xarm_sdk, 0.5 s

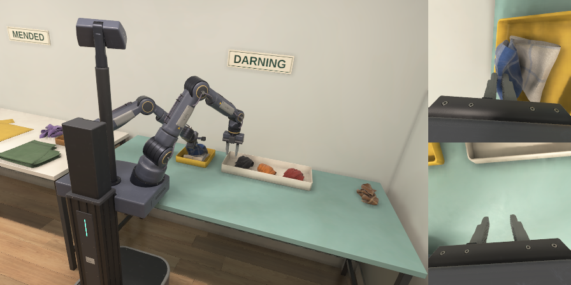R 390 -491 212, 0 0 -100, 1 -100 0, 41. L 634 -194 113, 78 0 -62, -62 0 -78, 10. Base. Camera -972 -731 861, 89 23 -40, 28 -96 8
right.set_servo_cartesian([390.4, -491.0, 211.9, 179.9, -0.2, 0.4])
right.set_gripper_position(313)
left.set_servo_cartesian([633.8, -194.1, 112.6, -128.3, -0.2, -90.1])
left.set_gripper_position(74)
base.move(0.0, 0.0, 0.0)

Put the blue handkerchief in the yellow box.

right.set_servo_cartesian([390.5, -491.0, 211.9, 179.9, -0.2, 0.4])
left.set_servo_cartesian([596.1, -194.7, 77.2, -134.1, -0.2, -89.8])
left.set_gripper_position(65)
base.move(-0.1, 0.1, 0.0)
